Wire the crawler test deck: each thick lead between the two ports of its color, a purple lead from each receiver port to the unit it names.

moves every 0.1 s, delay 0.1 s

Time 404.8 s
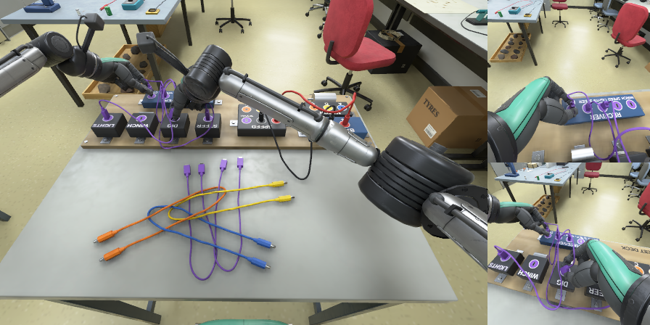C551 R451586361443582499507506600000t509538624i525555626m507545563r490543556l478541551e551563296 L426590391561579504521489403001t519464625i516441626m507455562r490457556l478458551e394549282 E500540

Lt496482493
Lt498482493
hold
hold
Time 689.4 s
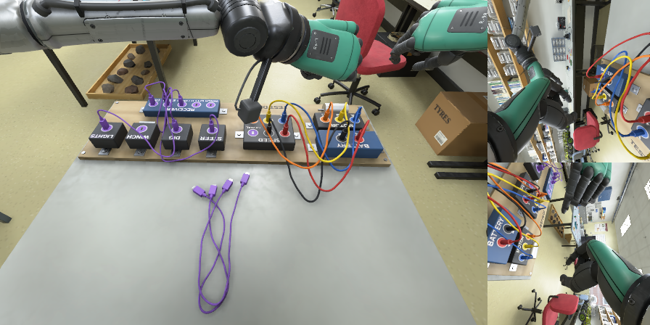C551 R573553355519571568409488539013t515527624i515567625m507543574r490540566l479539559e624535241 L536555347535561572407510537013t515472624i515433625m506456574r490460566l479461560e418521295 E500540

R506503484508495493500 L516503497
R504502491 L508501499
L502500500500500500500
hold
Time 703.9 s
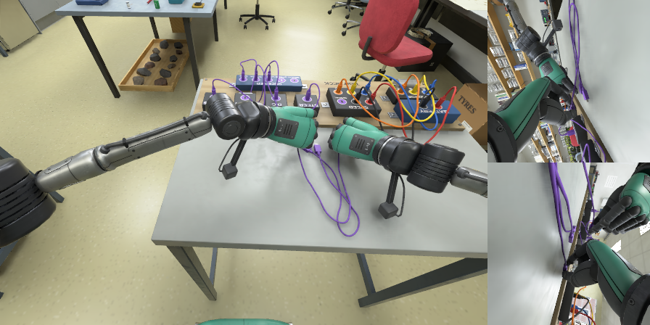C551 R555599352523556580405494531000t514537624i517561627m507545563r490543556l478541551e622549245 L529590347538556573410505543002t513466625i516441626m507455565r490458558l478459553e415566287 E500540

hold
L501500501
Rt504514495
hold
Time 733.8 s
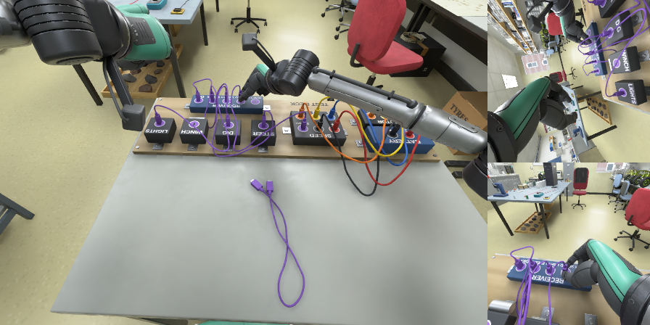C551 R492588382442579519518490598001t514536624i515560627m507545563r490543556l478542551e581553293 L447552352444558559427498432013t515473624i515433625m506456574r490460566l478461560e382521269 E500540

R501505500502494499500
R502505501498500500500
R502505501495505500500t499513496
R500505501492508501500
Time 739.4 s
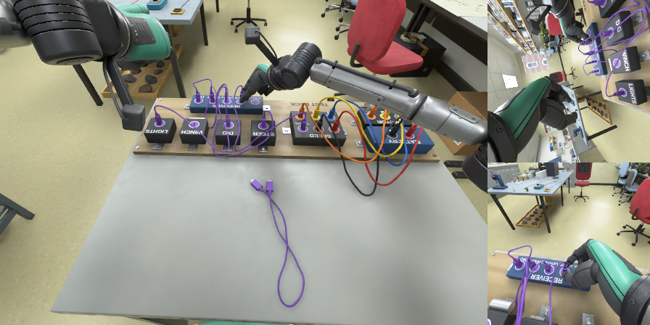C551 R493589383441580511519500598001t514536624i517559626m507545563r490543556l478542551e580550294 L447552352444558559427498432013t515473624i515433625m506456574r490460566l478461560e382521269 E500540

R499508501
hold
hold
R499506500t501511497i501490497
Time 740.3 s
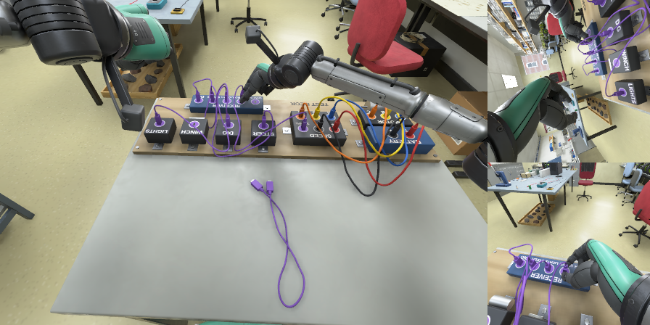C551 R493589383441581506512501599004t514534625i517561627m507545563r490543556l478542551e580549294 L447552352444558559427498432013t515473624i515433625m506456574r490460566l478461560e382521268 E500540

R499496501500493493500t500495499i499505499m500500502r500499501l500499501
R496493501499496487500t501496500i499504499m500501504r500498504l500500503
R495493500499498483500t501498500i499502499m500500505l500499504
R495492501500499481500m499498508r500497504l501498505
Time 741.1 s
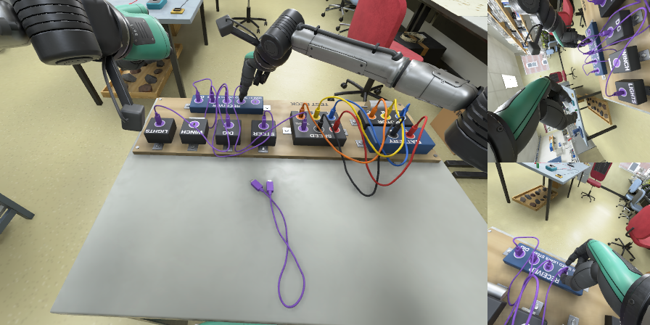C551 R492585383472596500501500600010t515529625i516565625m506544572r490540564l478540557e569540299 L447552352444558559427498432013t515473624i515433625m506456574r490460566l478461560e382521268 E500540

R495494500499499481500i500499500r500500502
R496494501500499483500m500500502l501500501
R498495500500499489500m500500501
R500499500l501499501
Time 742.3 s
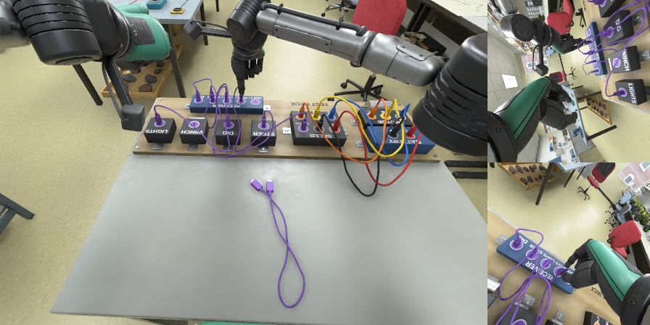C551 R492582383500600499498501600001t515535625i516559626m506543574r490540566l479539560e557534301 L447552352444558559427498432013t515473624i515433625m506456574r490460566l478461560e382521268 E500540

R500504500t500502500i500498500r500501500
R500505500t501506498i501494498m500500499r500500499
R500506500t501512496i502488496m500500497r500500497l500500498
Rt502518493i503482493l501500497
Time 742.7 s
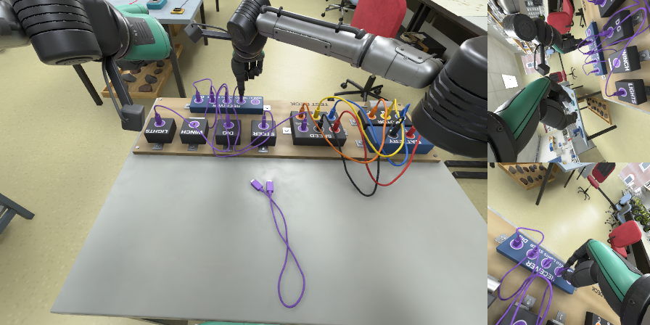C551 R492583383500600499498501600000t515538624i516556625m506543574r490540566l479539559e557534301 L447552352444558559427498432013t515473624i515433625m506456574r490460566l478461560e382521268 E500540

R500504499t502516494i503484494m500500497r500500497
Rt501514495i502486495m500500497r500500497l501501497
Rt501513495i502488495m500500497r500500497
Rt501511496i502490496m500500497r500500497l500500498
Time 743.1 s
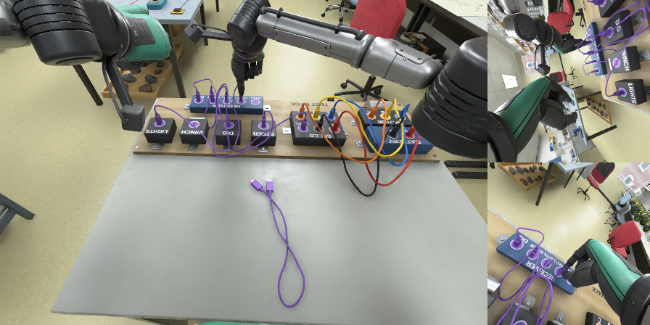C551 R492584383500600500498500600000t515539624i516554625m506544570r490540562l479540556e557535301 L447552352444558559427498432013t515473624i515433625m506456574r490460566l478461560e382521268 E500540

Rt501508497i501493497m500500497r500500497l500500498
Rt501507498i501494498m500500497l500500498
Rt501511496i502490496m500500497r500501498l500501498
Rt502515494i503486494
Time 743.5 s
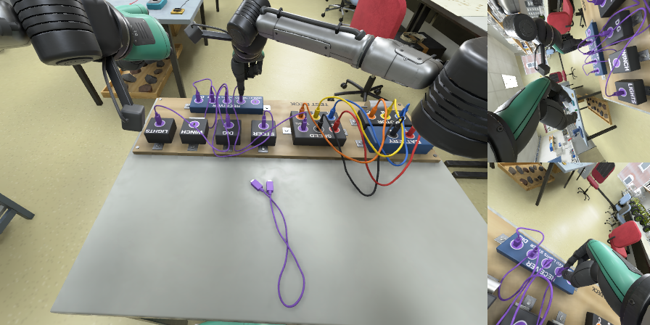C551 R492584383500600500498500600000t515539624i516554625m507544566r490540559l479540553e557535301 L447552352444558559427498432013t515473624i515433625m506456574r490460566l478461560e382521268 E500540

R500505499t502516494i503485494m500501498r500501499l500501499
R500507499m500501498r500501499l500501499
R500509498
R500511498r499501499l500501499
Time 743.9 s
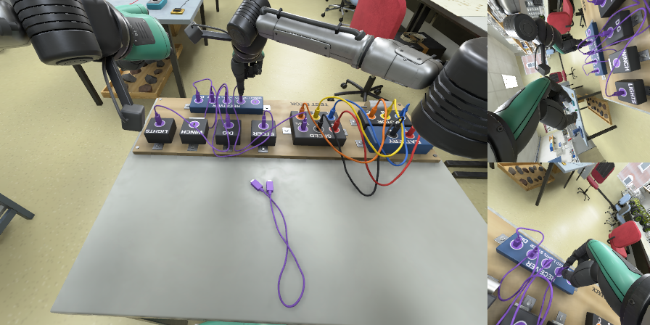C551 R492584383500600500498500600000t516540623i518554625m507545563r490541557l478541552e557535301 L447552352444558559427498432013t515473624i515433625m506456574r490460566l478461560e382521268 E500540

R500512498
R500514498
R500515498r500502499
hold
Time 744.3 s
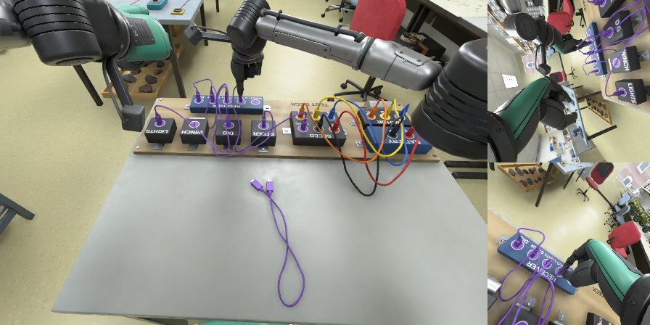C551 R491584384500600501498499600000t516540623i518554625m507545563r490542556l478542551e557535302 L447552352444558559427498432013t515473624i515433625m506456574r490460566l478461560e382521269 E500540

hold
hold
R503514498
hold
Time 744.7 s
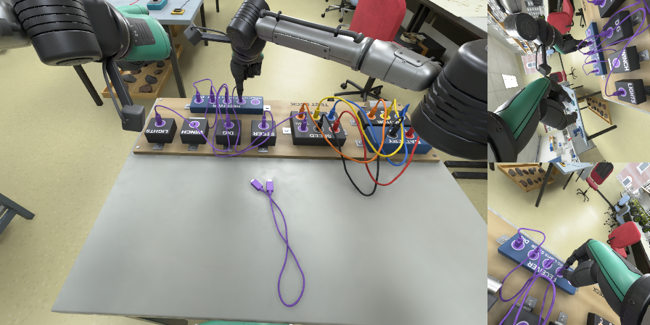C551 R491584384500600501498499600000t516540623i518554625m507545563r490543556l478542551e557535302 L447552352444558559427498432013t515473624i515433625m506456574r490460566l478461560e382521269 E500540

R504514499
hold
R504514498
R503512499
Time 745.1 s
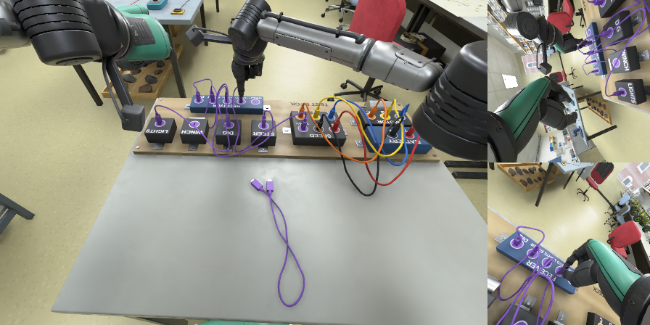C551 R492585384500600501498499600000t516540623i519554625m507545563r490543556l478542551e558535301 L447552352444558559427498432013t515473624i515433625m506456574r490460566l478461560e382521269 E500540

R502512498
hold
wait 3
R501508499t501512496i501487495m500500501r500500501
R500504499t500503499i499496498m500499505r500499502l501498503e497497501
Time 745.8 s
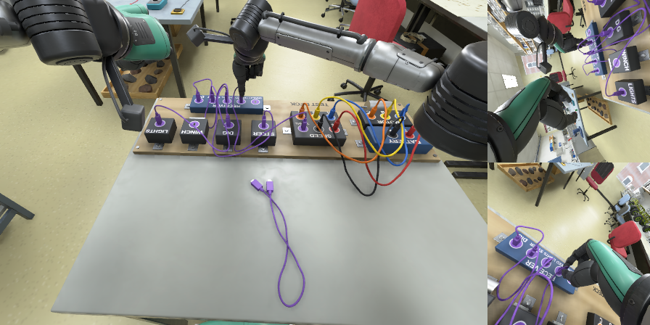C551 R492585384500600501498499600000t516540623i519554625m507545563r490543556l478542551e558535301 L447552352444558559427498432013t515473624i515433625m506456574r490460566l478461560e382521269 E500540

R499501500t499492500i498507500m500501507r500499505l501498506
R499499500t499488501i498512501m500499509r500498505l501498507
R500498500t499487501i497512501m500499507r500499504
R501495500t500493501l500499503
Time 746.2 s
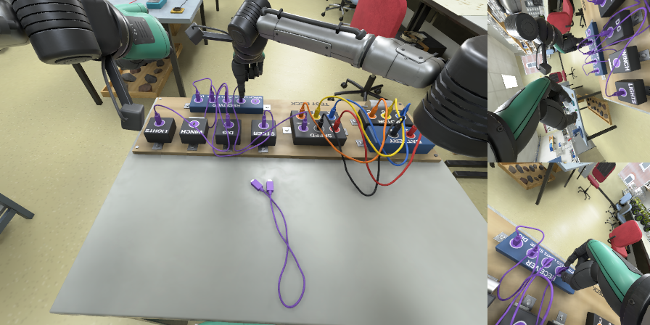C551 R492584383500600499498501600007t515531624i517563625m507544572r490541561l479540557e557534301 L447552352444558559427498432013t515473624i515433625m506456574r490460566l478461560e382521268 E500540

R503491499t500498500i498502500r500500502
R506485500r500500502l500500501
R510477500i500499500r500500502
R514470500r500500502
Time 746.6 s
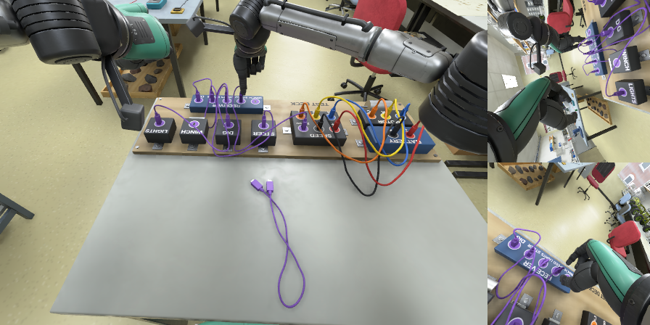C551 R494580383500600499498501600013t515527624i515567626m507543574r490541564l478539559e558533301 L447552352444558559427498432013t515473624i515433625m506456574r490460566l478461560e382521268 E500540

R519461499502497498500
R522457497504493496500r500499501e522480495
R524462492508485492500r500499501e533482491
R524473487511478489500e540487488
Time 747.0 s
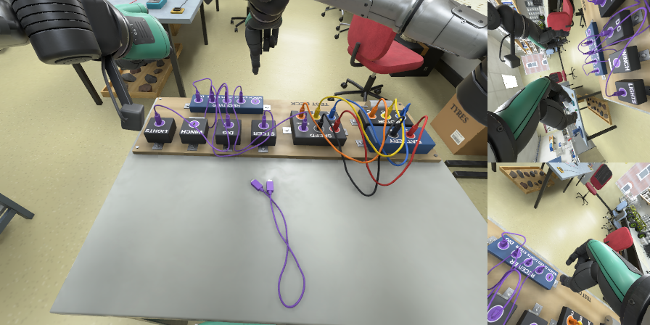C551 R501564383504600503492497600013t515527624i515567626m507543574r490541566l478539559e565527300 L447552352444558559427498432013t515473624i515433625m506456574r490460566l478461560e382521268 E500540

R523484483514474487500
R521491482514474487500
R520497480514474487500
R520498480514474487500
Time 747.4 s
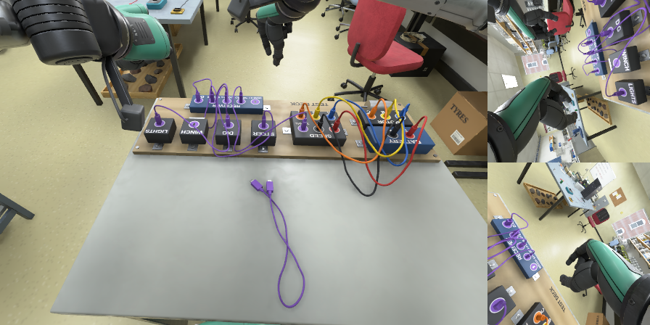C551 R511558377516595526457483589013t515527624i515567626m507543574r490540566l478539559e581524294 L447552352444558559427498432013t515473624i515433625m506456574r490460566l478461560e382521268 E500540

R521500480514474487500
R521499480514474487500
R521500479513474487500
R522500480513474487500e533502468
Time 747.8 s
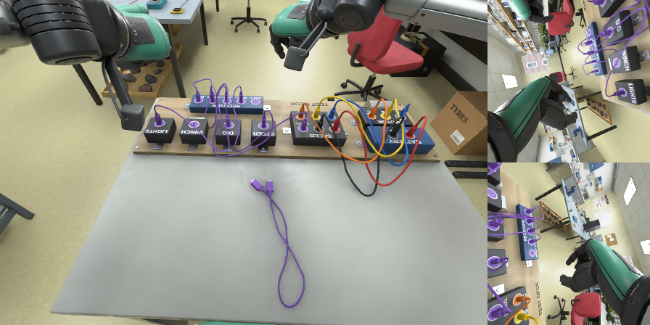C551 R519558370518584551425478563013t515527624i515567626m507543574r490540566l478539559e598526284 L447552352444558559427498432013t515473624i515433625m506456574r490460566l478461560e382521268 E500540

R522500480513474487500e531501466
R522499480514474487500e528501465
R524500479514474487500
R526500479513475488500
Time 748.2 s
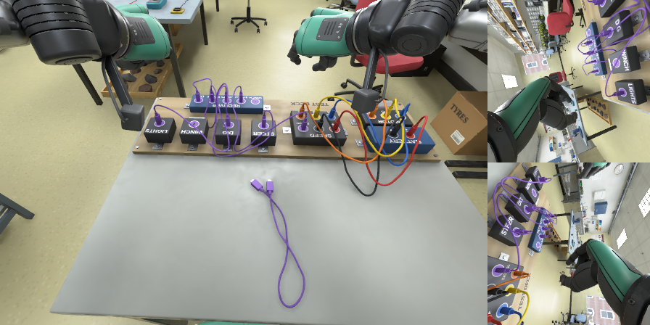C551 R528557363510570571405485528013t515527624i515567626m507543574r490540566l478539559e610527271 L447552352444558559427498432013t515473624i515433625m506456574r490460566l478461560e382521268 E500540

R526499480510480490500
R524498481507485493500
R519499485504492496500
R513499490502496498500
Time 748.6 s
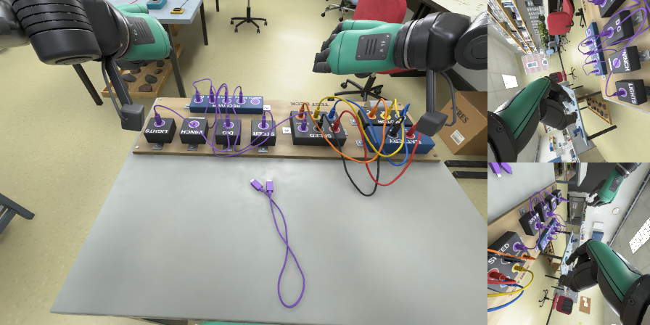C551 R537556356498558581400495501013t515527624i515567626m507543574r490540566l478539559e619529257 L447552352444558559427498432013t515473624i515433625m506456574r490460566l478461560e382521268 E500540

R506500495500499499500
hold
R500500500
hold
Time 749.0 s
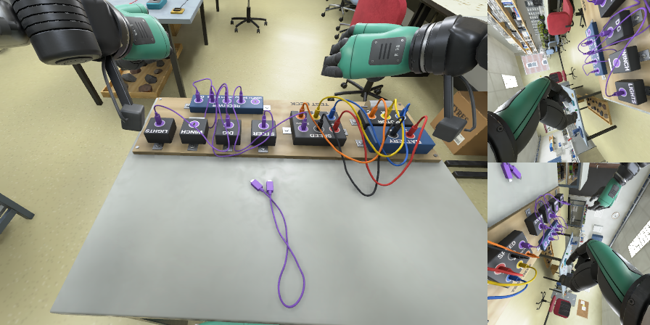C551 R540556354497558582400496499013t515527624i515567626m507543574r490540566l478539559e621530252 L447552352444558559427498432013t515473624i515433625m506456574r490460566l478461560e382521268 E500540

hold
B496500500
B485501500
B470502500
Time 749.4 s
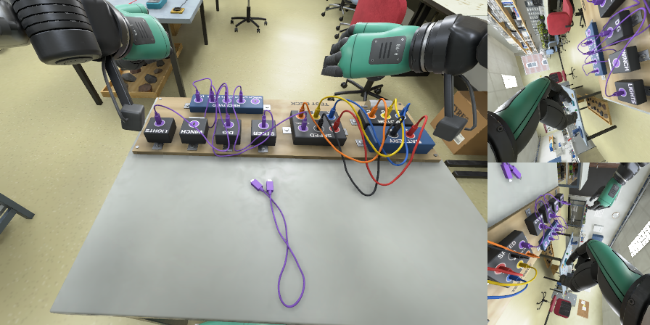C551 R540556354497558581400496500013t515527624i515567626m507543574r490540566l478539559e621530252 L447552352444558559427498432013t515473624i515433625m506456574r490460566l478461560e382521268 E500540

B455502500
B444503501
B438503501
B439503501
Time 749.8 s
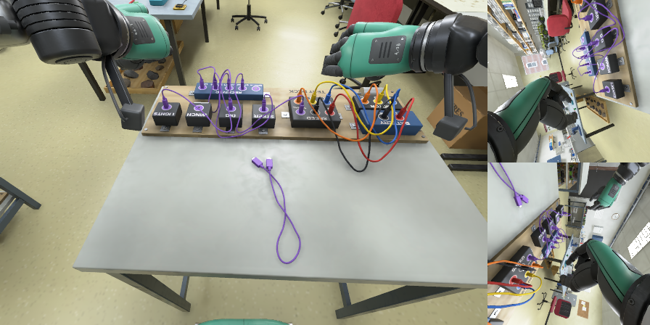C551 R540556354497558581400496500013t515527624i515567626m507543574r490540566l478539559e621530256 L447552352444558559427498432013t515473624i515433625m506456574r490460566l478461560e382521271 E500540

B446503500
B458503500
B472502500
hold
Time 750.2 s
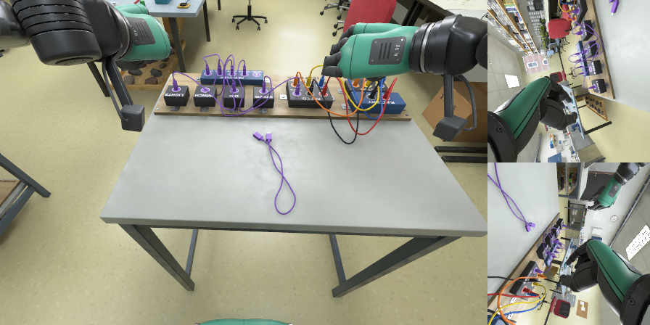C551 R540555354497557582400496500013t515527624i515567626m507543574r490540566l478539559e621530255 L447551352444558559427498432013t515473624i515433625m506456574r490460566l478461560e382522271 E500540

hold
hold
hold
hold
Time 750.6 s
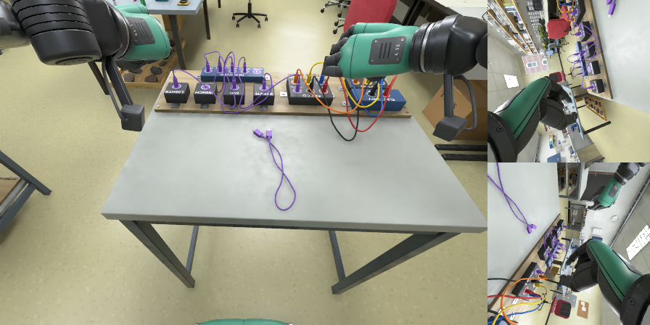C551 R540556354497558581400496500013t515527624i515567626m507543574r490540566l478539559e620530252 L447552352444558559427497432013t515473624i515433625m506456574r490460566l478461560e381521267 E500540

hold
hold
hold
hold
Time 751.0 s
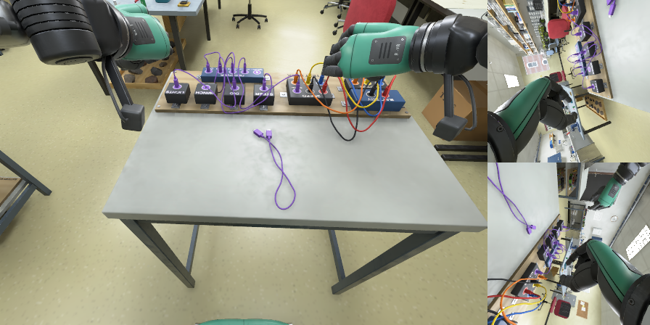C551 R540556354497558582400496500013t515527624i515567626m507543574r490540566l478539559e621530253 L447551352444558559427498432013t515473624i515433625m506456574r490460566l478461560e382521268 E500540

hold
L501500499
R501502499 L506502500
R503506499 L513506501
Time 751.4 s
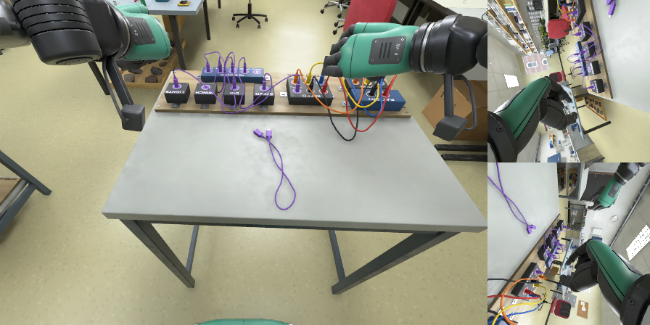C551 R540556354497558581400496500013t515527624i515567626m507543574r490540566l478539559e621530253 L447552352444558559427498432013t515473624i515433625m506456574r490460566l478461560e382521268 E500540

R504510499 L522511501
R505512499 L530515501
R506515498 L539519502501500499500
R507518498 L546522503502500499500e534502533
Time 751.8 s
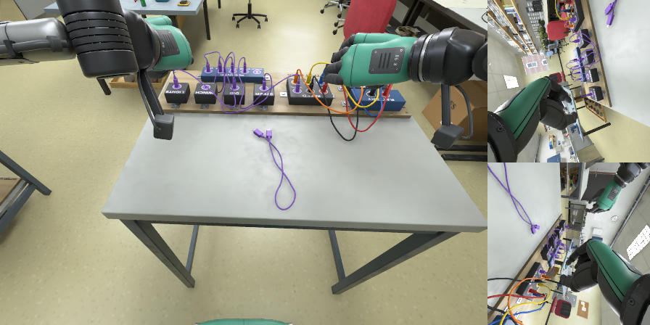C551 R541560353497558581400496500013t515527624i515567626m507543574r490540566l478539559e621531251 L457557353444558559427498432013t515473624i515433625m506456574r490460566l478461560e387522274 E500540

R508521497501500500500 L552525502503500498500e542504535
R509524497 L556527502e545508534
R509526497501500501500 L557528502502500498500e551514532
R508527498 L557529503503500498500e554516528
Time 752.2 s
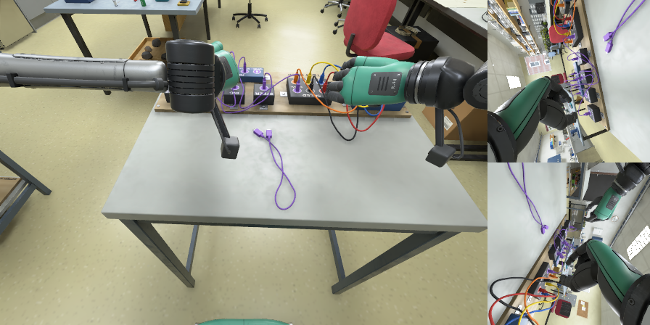C551 R544569352497557582400496499013t515527624i515567626m507543574r490540566l478539559e622533249 L477567354445558560427501432013t515473624i515433625m506456574r490460566l478461560e402523288 E500540

R507527498 L555530503e552517522
R506525498 L552533502502501499500e551519517
R505521498 L543535502502501499500e544520511
R504519499 L533537501e535522507
